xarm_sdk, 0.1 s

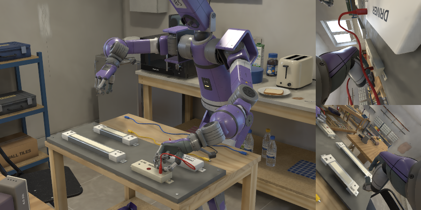R 581 -132 188, 18 -2 -98, 92 35 16, 12, tips 17 28 106, 17 66 108, 7 43 74, -10 40 66. L 728 373 58, 85 10 -51, -14 99 -5, 0, tips 17 -36 106, 18 -59 108, 6 -44 69, -10 -42 60. Base. Camera 1578 1278 689, -65 -70 -31, -73 69 -1
right.set_servo_cartesian([580.5, -132.2, 187.9, 170.5, 4.8, 109.8])
right.set_gripper_position(108)
right.move_thumb(17.0, 27.5, 106.0)
right.move_index(17.3, 66.3, 107.7)
right.move_middle(6.6, 43.3, 74.3)
right.move_ring(-9.8, 40.4, 66.1)
left.set_servo_cartesian([728.4, 373.2, 57.6, -174.9, 59.2, -167.6])
left.set_gripper_position(0)
left.move_thumb(16.9, -36.4, 105.6)
left.move_index(18.2, -59.0, 108.1)
left.move_middle(6.4, -43.7, 68.7)
left.move_ring(-10.3, -42.1, 60.5)
base.move(0.0, 0.0, 0.0)

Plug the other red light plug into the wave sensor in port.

right.set_servo_cartesian([581.3, -149.7, 187.1, 171.9, -3.3, 106.8])
right.set_gripper_position(111)
right.move_thumb(17.0, 27.4, 106.0)
right.move_index(17.3, 66.2, 107.6)
right.move_middle(6.6, 43.3, 74.5)
right.move_ring(-9.8, 40.4, 66.2)
left.set_servo_cartesian([724.2, 373.8, 57.7, -175.0, 59.2, -167.7])
left.set_gripper_position(126)
left.move_thumb(17.4, -26.1, 108.0)
left.move_index(17.0, -66.6, 107.5)
left.move_middle(6.4, -42.4, 73.0)
left.move_ring(-9.5, -40.6, 65.7)
base.move(-0.1, 0.0, 0.0)
